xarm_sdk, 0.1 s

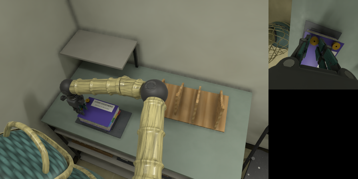R 541 377 118, 0 1 -100, 100 2 0, 27. Base. Camera 91 -293 1213, 51 31 -80, 39 -92 -11
arm.set_servo_cartesian([540.6, 377.2, 118.1, 179.8, -0.5, 91.1])
arm.set_gripper_position(203)
base.move(0.0, 0.0, 0.0)

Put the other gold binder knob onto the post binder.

arm.set_servo_cartesian([540.8, 377.2, 114.0, 179.8, -0.5, 91.1])
arm.set_gripper_position(2)
